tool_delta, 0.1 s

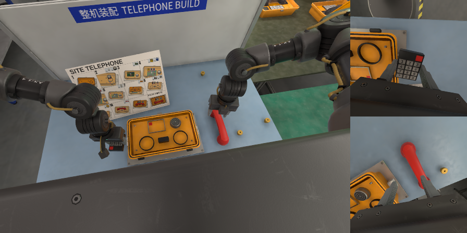R 197 627 327, 0 100 0, 100 0 -10, 62. L -253 635 195, 0 100 0, -100 0 2, 57. Base. Camera 1559, 0 89 45, 100 0 0

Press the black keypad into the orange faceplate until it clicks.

R500500500 L491455500500500542489 B500500500
